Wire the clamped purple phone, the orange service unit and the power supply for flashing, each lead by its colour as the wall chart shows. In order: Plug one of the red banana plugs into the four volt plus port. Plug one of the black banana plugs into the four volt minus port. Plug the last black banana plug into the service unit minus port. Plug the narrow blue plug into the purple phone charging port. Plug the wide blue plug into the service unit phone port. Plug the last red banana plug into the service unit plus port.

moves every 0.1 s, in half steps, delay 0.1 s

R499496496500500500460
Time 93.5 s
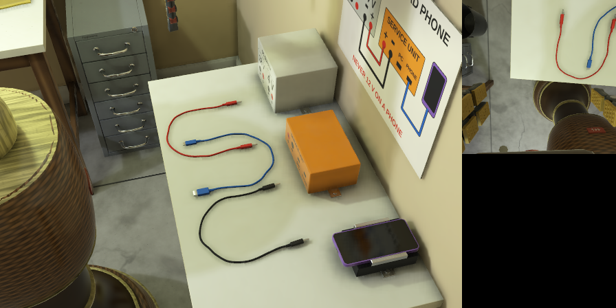C550 R455675496500600499535499406132e399536440

R504498487500500500460
R511498471502500500460
R520498449502502500500
R528496427
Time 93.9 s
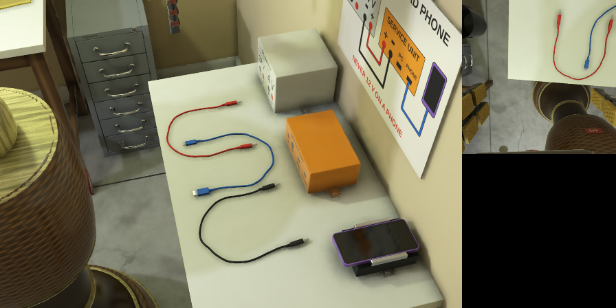C550 R457675491500600500534500406132e399536438

R539494407500504500500
R548496391500506500460
R554498379498506498460
R558498372498506498460
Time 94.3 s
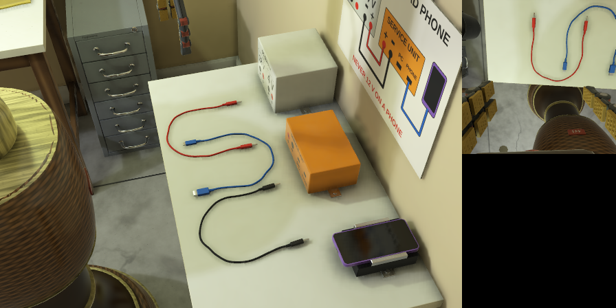C550 R466675471499600501531501405108e400535430

R557498368498508498460
R557498368498508498460
R556498371498508498460
R554496373496508499462
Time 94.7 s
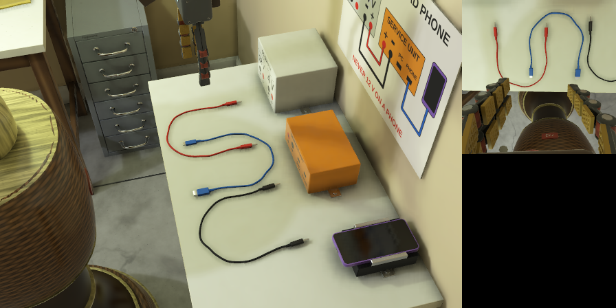C550 R478675446500600502526502404071e403535423

R550498382496506499500
R543498398498504498500
R533498420498502498500
R525496442
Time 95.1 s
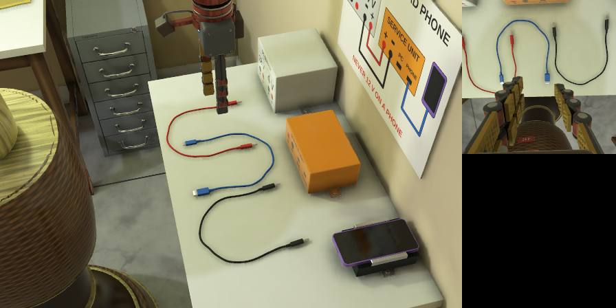C550 R487675425500600502523502403042e408536417

R515496464
hold
hold
hold
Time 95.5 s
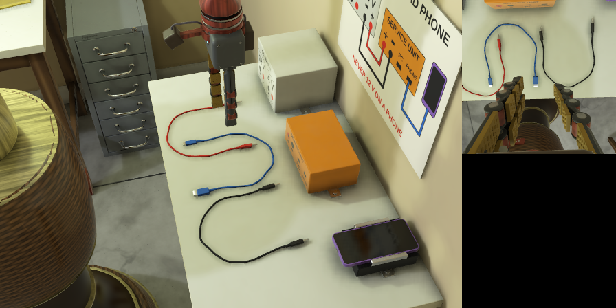C550 R489675421500600501523501403042e410536416

hold
hold
hold
R498496498
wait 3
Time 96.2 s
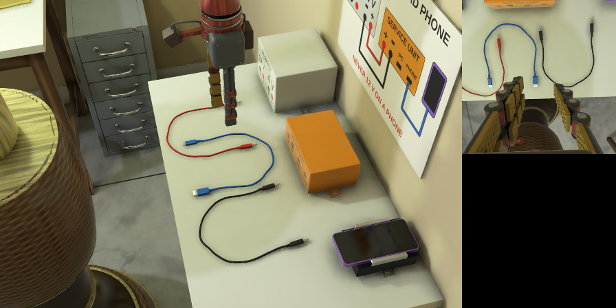C550 R489675421500600500523500403042e409536416

R497504515500502500500
R494516534
R493530558
R494540575
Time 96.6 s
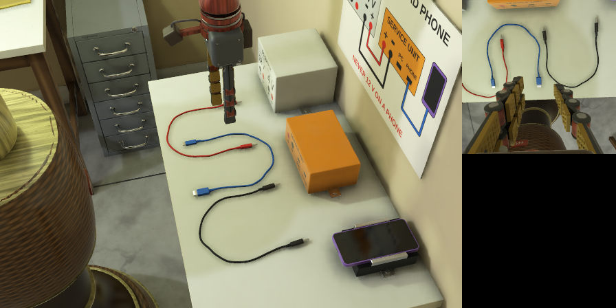C550 R488678426500600500522500403042e412537418

R493552597
R492560612
R489564620502502500500
R490566622
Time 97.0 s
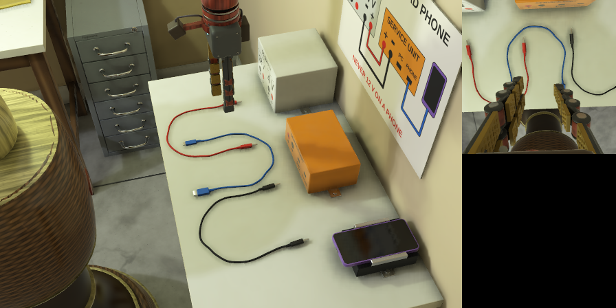C550 R487690448500600499522499402042e420543428

R490568622502502500500
R490568622
R491574618
R493578607504502499500
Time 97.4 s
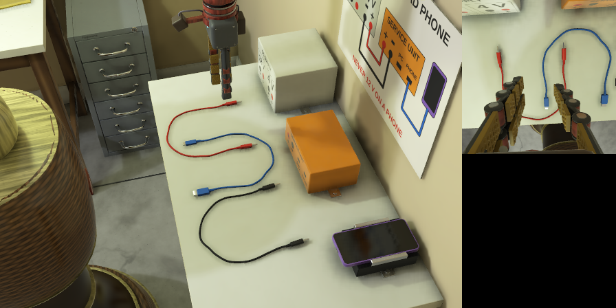C550 R486704472500600499521499402042e428552443

R495578587
R494572564
R494560542
R497544527
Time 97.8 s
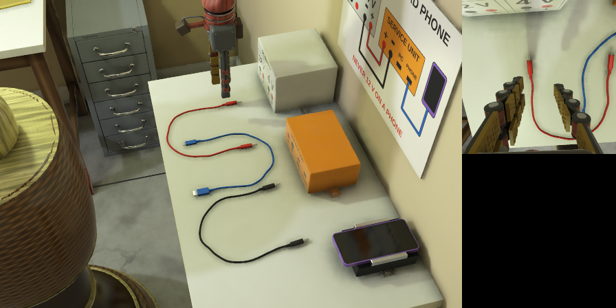C550 R485719487500600499520499402042e435563455

R500520512
R500506502
R500496498
hold
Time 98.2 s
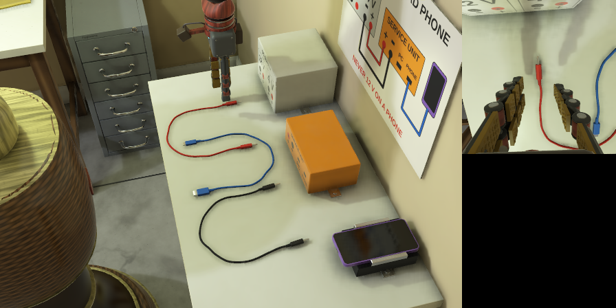C550 R485723489500600500520500402042e437565457

hold
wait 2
R501496496
hold
hold
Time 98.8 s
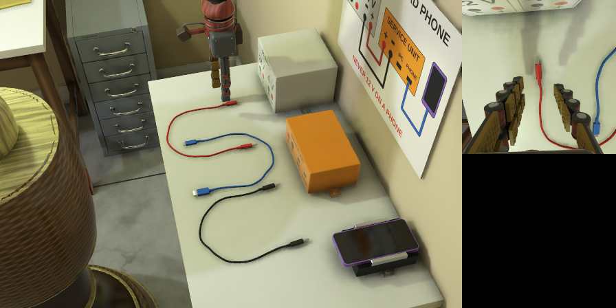C550 R485722489500600500520500402042e437565457

hold
R500514498500500500478
R502532500
R502542498
R502534500
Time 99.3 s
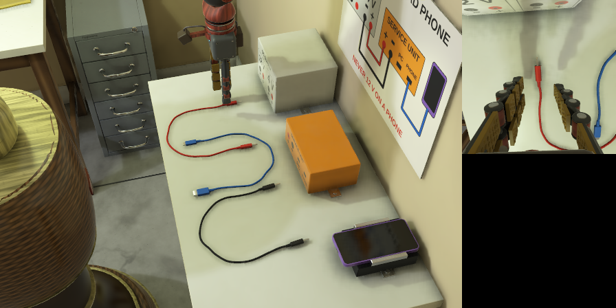C550 R485727489500600500520500402042e440569458

R500518498
hold
hold
hold
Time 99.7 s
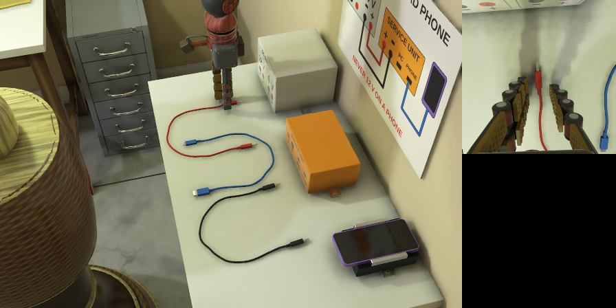C550 R485731489500600500520500402021e441571459

hold
hold
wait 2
R500498498
R500504498
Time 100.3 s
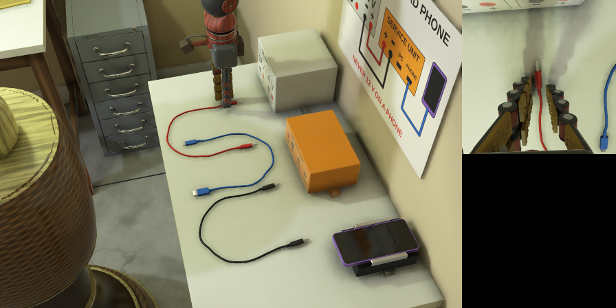C550 R485731489500600500520500402020e441571459

R500508498
R499510496
R500508498
R497510496
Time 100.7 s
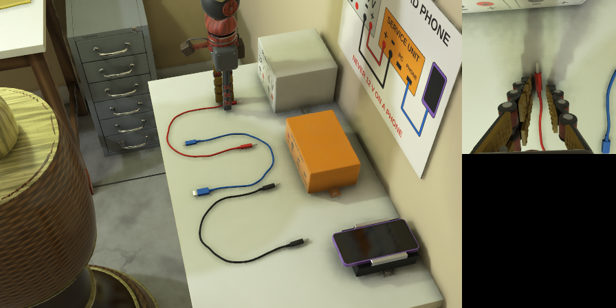C550 R486733489500600500520500402020e442572460

R498510498
R498496498
hold
hold
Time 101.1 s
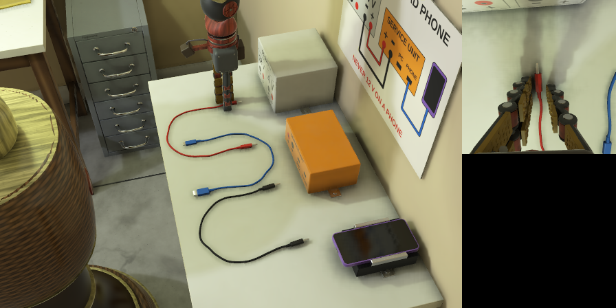C550 R486733489500600500520500402020e442573460

R497498496
hold
hold
R497496496500500500480
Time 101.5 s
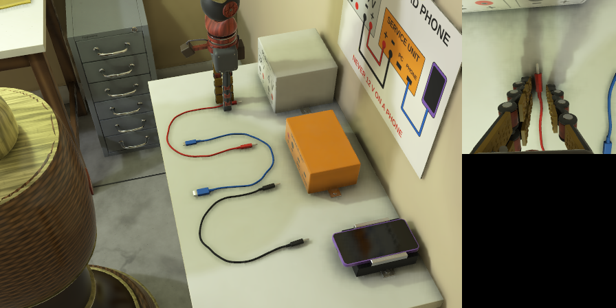C550 R486733489500600500520500402020e442573460

hold
hold
hold
hold
hold
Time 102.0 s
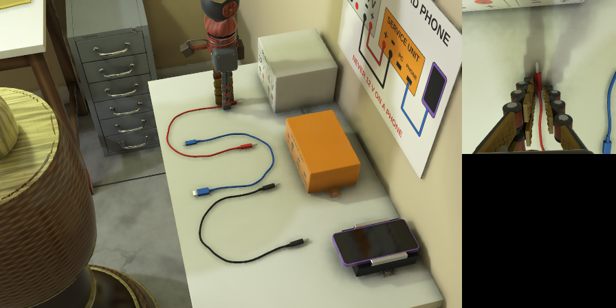C550 R486733489500600500520500402009e442572460

hold
hold
hold
hold
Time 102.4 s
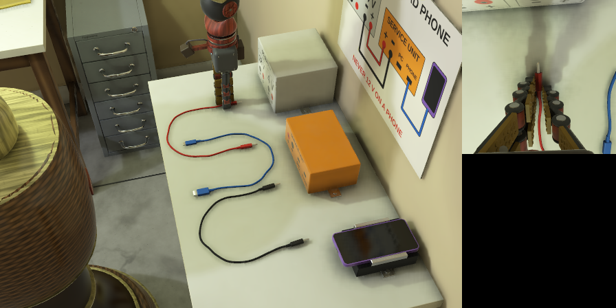C550 R486733489500600500520500402008e442572460

R501480496
R506458491
R519434482
R532430475500498500500
R551460471
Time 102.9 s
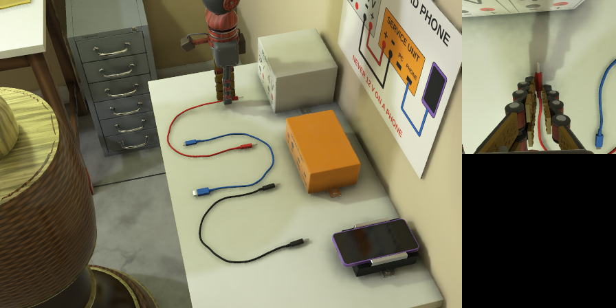C550 R488725487500600500520500402008e439566455

R564500475498498500500
R558524486
R544522497500498498500
R518508500
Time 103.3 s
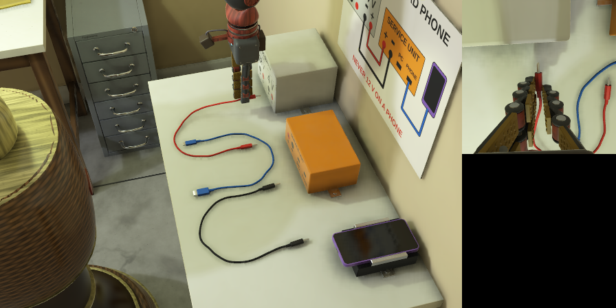C550 R500725483499600499522500402008e445571454

hold
R498494498
hold
hold
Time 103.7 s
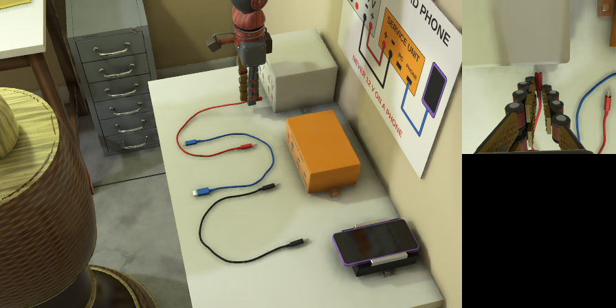C550 R501726483500600500522500403008e446571454

hold
hold
R504496499500498500500
R510494500500496500500
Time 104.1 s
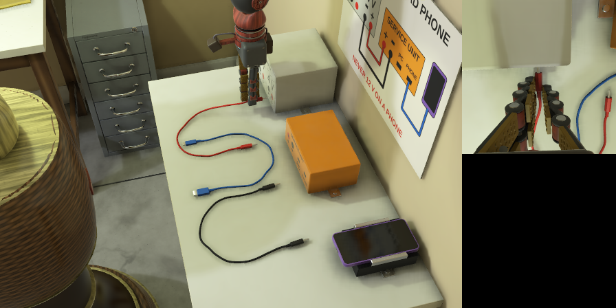C550 R501726484500600500522500403008e446572454

R515496501
R510496500
R510498500
R510496500
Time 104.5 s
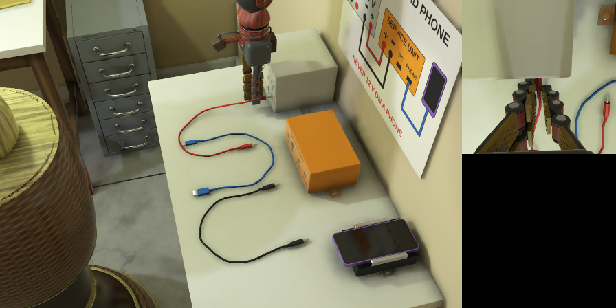C550 R504726484500600499524499403008e447573454

R506496499
hold
hold
R508494498502500498500
R514494499
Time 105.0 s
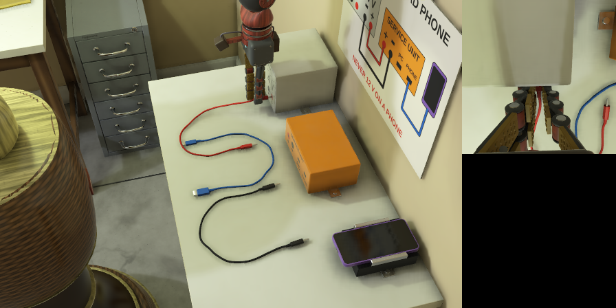C550 R505726484500600499524499403008e448573454

R518492500501500496500
R518490500501500496500
R519488502503500493500
R523488504
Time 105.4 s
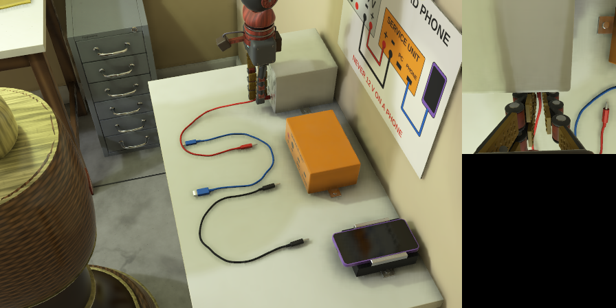C550 R506726485500600500525500403008e448574454

R525488503
R525488503
hold
hold
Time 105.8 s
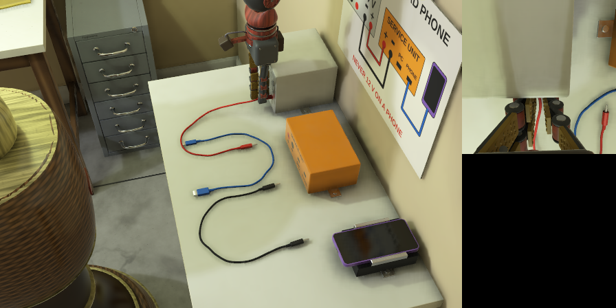C550 R507726485500600500525500403008e449575454

R510490500501502496500
R504494497500502498500
R497498496500500500500
R493500495
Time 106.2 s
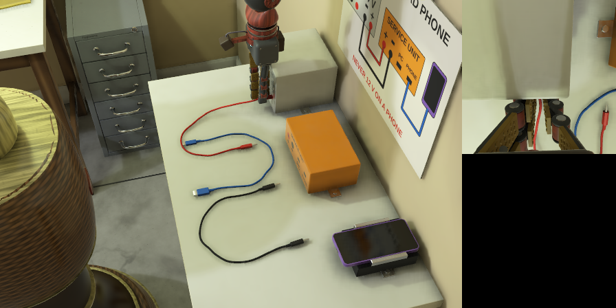C550 R507726485499600500524500403008e449574454

R491500494500500500500
hold
hold
R498496498500500500500
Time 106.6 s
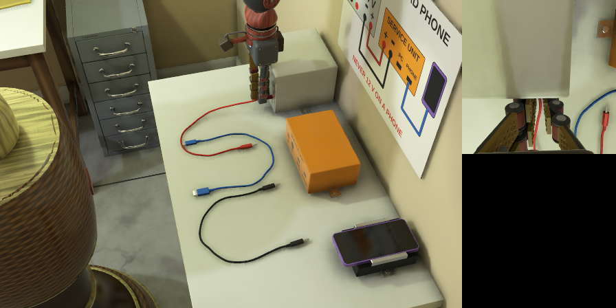C550 R507726485500600500525500403008e448574454

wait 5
R498496498
hold
R498496498500500500512
hold
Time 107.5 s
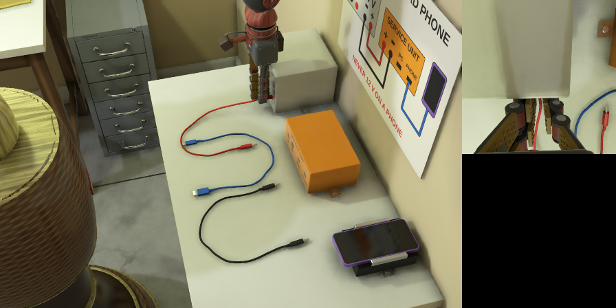C550 R507726485500600500524500403008e448574454

hold
hold
hold
hold
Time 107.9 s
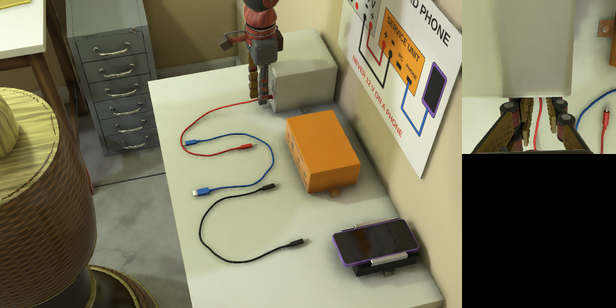C550 R507726485500600500524500403020e448574454

R499494494
R490482490500500502500
R483468477
R480462451500500500500
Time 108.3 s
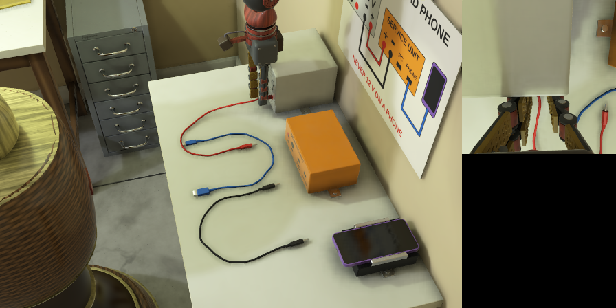C550 R506724484500600500524500403020e447571452

R484468422
R497482391500498500500
R507492372500496500500
R509498360
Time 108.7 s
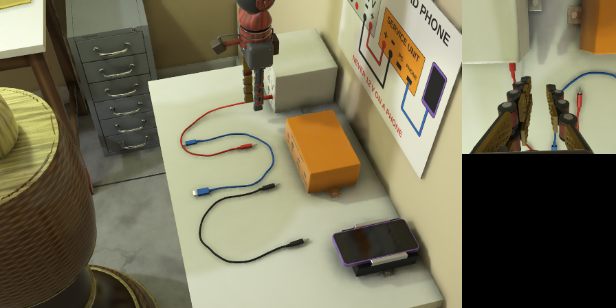C550 R504719467500600500525500403020e445565441

R504500358498496500500
R503504359498496500500
R502510365498496500500
R501522384
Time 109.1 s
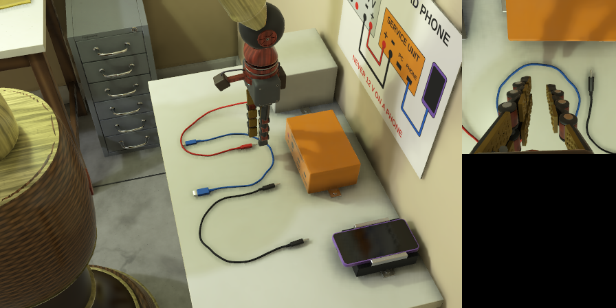C550 R505720440500600501528501404020e447564426

R500532406498498498500
R497536435
R498528458
R498514480498498500500
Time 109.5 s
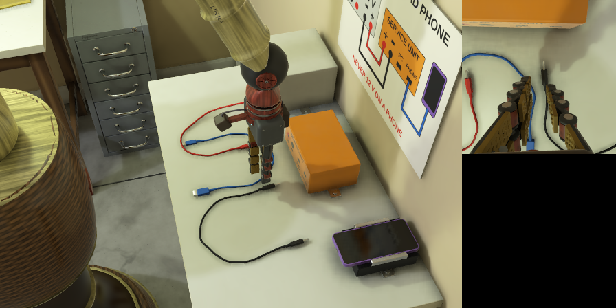C550 R505726423500600501529501404020e451568418

hold
hold
R498498502
hold
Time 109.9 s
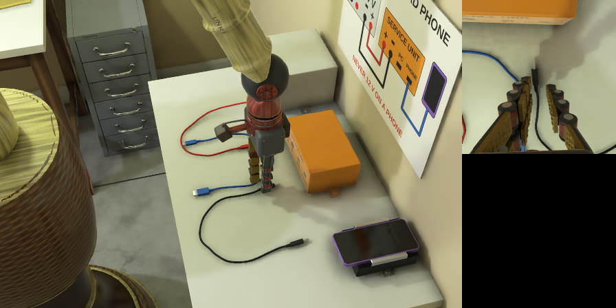C550 R505728421500600500530500405020e452568418

R498500500
R498510500500494498500
R496520501500488498500
R496526501500488500500
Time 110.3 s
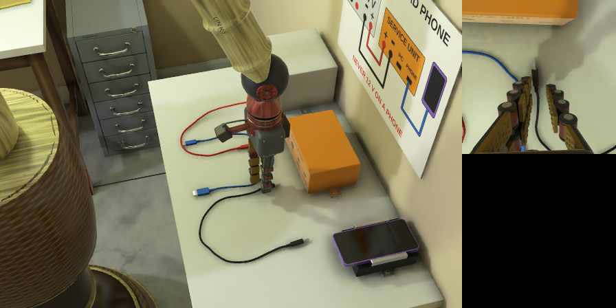C550 R505729421500600500532500405020e453570418

R498522500500492500500
R498514500500496500500
hold
hold
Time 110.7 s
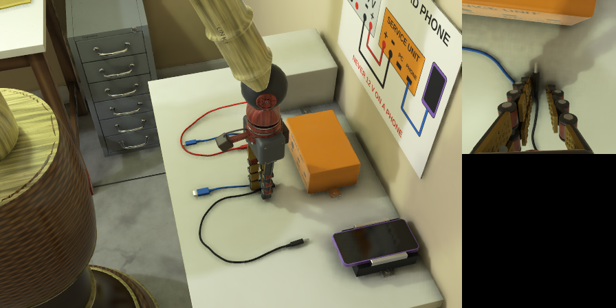C550 R505733421500600500537500407020e454572418

R496500501500500500490
R496500501500500500490
R496500501500500500490
hold
hold
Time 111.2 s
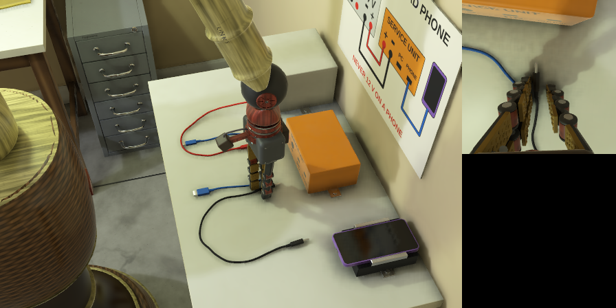C550 R505733421500600500537500407020e454572418

hold
R498498498500500500485
hold
R498498500
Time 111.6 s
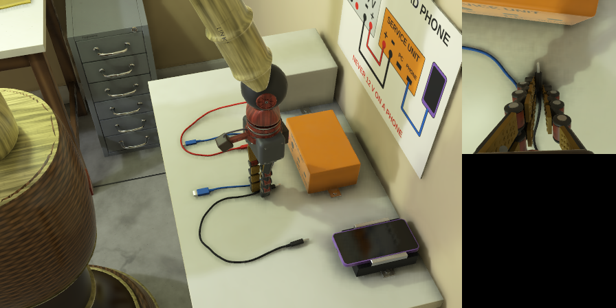C550 R505734421500600500537500407009e455572418

R498498500
hold
hold
hold
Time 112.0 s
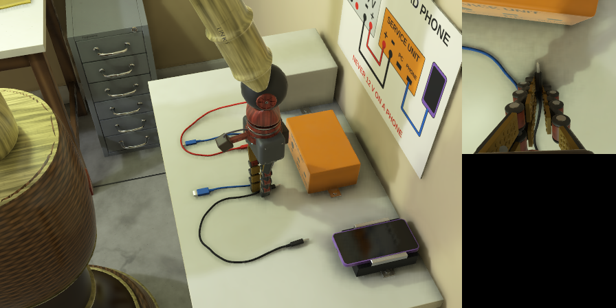C550 R505734421500600500537500407008e455572418

hold
R497480507
R495462515
R492442534500502498500
R488436553500504500500
R482446585500506500500
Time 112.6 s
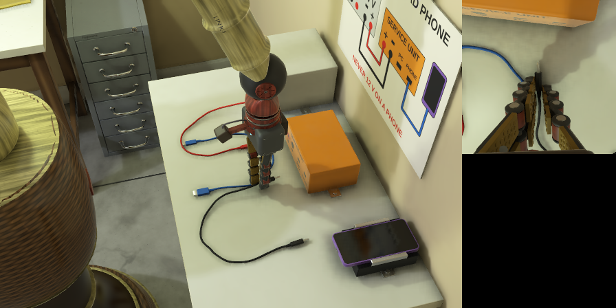C550 R504726426500600500536500407008e449566422

R478464615500508502500
R475486633500508500500
R475494640502510500500
R471500640502510500500
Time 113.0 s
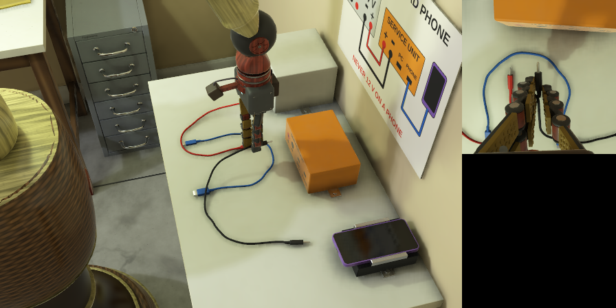C550 R501720448500600498531498405008e444563436

R472500638504510501500
R474500634504508501500
R480502626504508501500
R495510607502506500500
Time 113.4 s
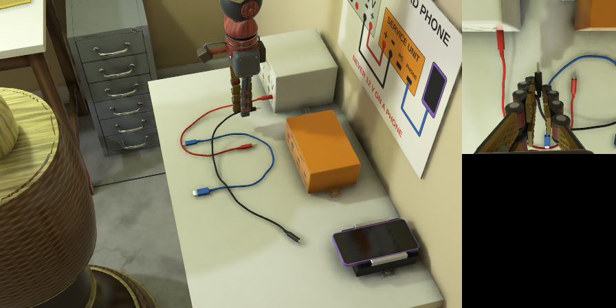C550 R495721476500600499525499403008e441566450

R512520583502504500500
R526524550
R527520523502502500500
R519510504
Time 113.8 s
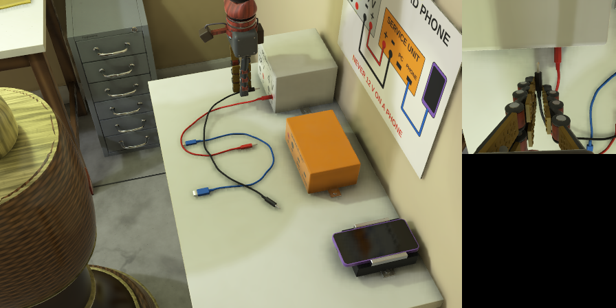C550 R498725491500600499523499403008e444573458

hold
hold
hold
R500498498
